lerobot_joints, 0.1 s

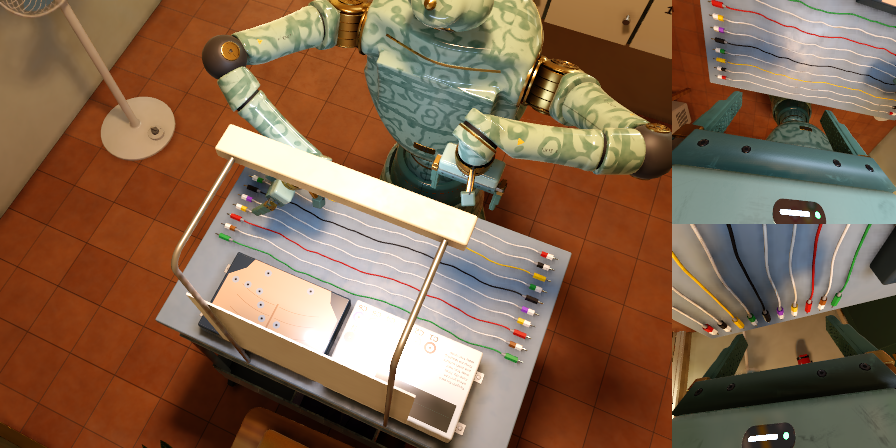R joints 121 34 -133 119 113 -111 23, 445 -298 85, 14 -60 -78, 99 11 8, 110. L joints 139 40 -98 115 163 -115 112, 382 155 317, 0 0 -100, 0 -100 0, 110. Torso joints 289. Base. Camera 989 226 1429, -36 -22 -91, -43 90 -5
{"right_j1.pos": 121.4, "right_j2.pos": 33.9, "right_j3.pos": -133.0, "right_j4.pos": 119.3, "right_j5.pos": 113.3, "right_j6.pos": -110.7, "right_j7.pos": 23.1, "right_grip.pos": 100, "left_j1.pos": 139.0, "left_j2.pos": 40.4, "left_j3.pos": -98.1, "left_j4.pos": 115.0, "left_j5.pos": 163.0, "left_j6.pos": -115.2, "left_j7.pos": 111.9, "left_grip.pos": 100, "t1.pos": 289.4, "forward.pos": 0.0, "left.pos": 0.0, "turn_left.pos": 0.0}

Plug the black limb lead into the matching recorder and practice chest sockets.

{"right_j1.pos": 121.5, "right_j2.pos": 31.7, "right_j3.pos": -133.4, "right_j4.pos": 118.5, "right_j5.pos": 121.3, "right_j6.pos": -118.1, "right_j7.pos": 29.0, "right_grip.pos": 100, "left_j1.pos": 138.6, "left_j2.pos": 40.5, "left_j3.pos": -98.1, "left_j4.pos": 115.1, "left_j5.pos": 162.6, "left_j6.pos": -114.9, "left_j7.pos": 111.8, "left_grip.pos": 100, "t1.pos": 292.0, "forward.pos": 0.0, "left.pos": 0.0, "turn_left.pos": 0.0}
